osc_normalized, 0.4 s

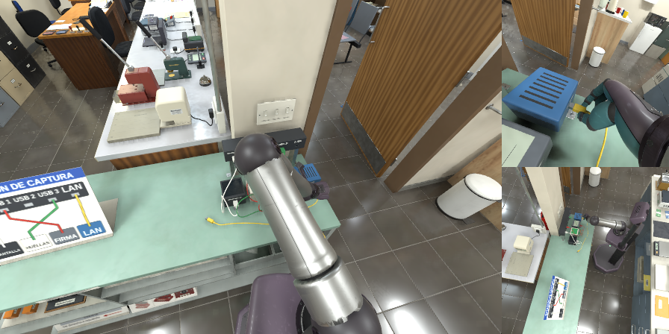R 569 -36 898, 37 9 -92, 37 -93 6, 2, tips 16 35 124, 16 58 125, 6 46 62, -10 43 56, -22 42 51. Base. Camera 18 167 1685, 63 10 -77, 16 -99 0

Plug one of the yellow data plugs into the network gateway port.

[0.016, 0.016, 0.003, 0.000, 0.000, 0.000, 1.00, 0.000, 0.000, 0.000, 0.000, 0.000, 0.000, 0.000, 0.000, 0.000, 0.000, 0.000, 0.000, 0.000, 0.000, 0.000, 0.000, 0.000, 0.000]
